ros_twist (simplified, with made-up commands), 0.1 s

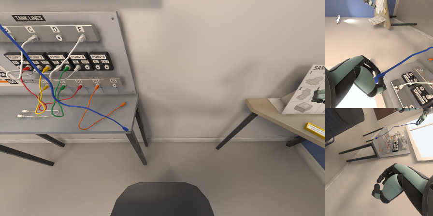R 345 -442 1148, 45 -12 -88, 26 97 0, 0, tips 15 31 91, 16 48 92, 6 37 63. L 415 305 1372, 69 21 -69, -29 96 1, 4, tips 13 -27 90, 15 -49 92, 6 -38 53. Base. Head 0 43. Camera 137 -5 1369, 64 0 -77, 0 -100 0

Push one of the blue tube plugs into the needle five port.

right_twist: {linear: {x: 0.000, y: 0.000, z: 0.000}, angular: {x: 0.00, y: 0.00, z: 0.00}}
right_gripper: {position: 0.000}
right_thumb: {thumb_x: 0.000, thumb_y: 0.000, thumb_z: 0.000}
right_index: {index_x: 0.000, index_y: 0.000, index_z: 0.000}
right_middle: {middle_x: 0.000, middle_y: 0.000, middle_z: 0.000}
left_twist: {linear: {x: -0.004, y: 0.004, z: 0.000}, angular: {x: 0.00, y: 0.00, z: 0.00}}
left_gripper: {position: 0.000}
left_thumb: {thumb_x: 0.000, thumb_y: 0.000, thumb_z: 0.000}
left_index: {index_x: 0.000, index_y: 0.000, index_z: 0.000}
left_middle: {middle_x: 0.000, middle_y: 0.000, middle_z: 0.000}
cmd_vel: {linear: {x: 0.001, y: -0.017}, angular: {z: 0.00}}
head: {pan: 0.00, tilt: 0.00}
